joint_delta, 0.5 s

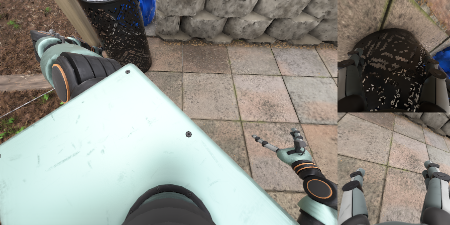R joints -9 33 124 53 -58 44, 503 -216 234, 64 49 -59, 75 -57 34, 126, tips 0 -75 146, 12 74 147, -12 74 147. L joints -42 73 37 159 -40 150, 220 845 105, 51 18 -84, 29 88 36, 126, tips 0 77 144, 12 -74 146, -12 -75 146. Torso joints 13. Head 48 69. Camera 88 42 749, 24 27 -93, 74 -67 0

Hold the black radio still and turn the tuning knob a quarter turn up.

R500500500499500501500 L499501504508503488488t500492503i500500500m500511504
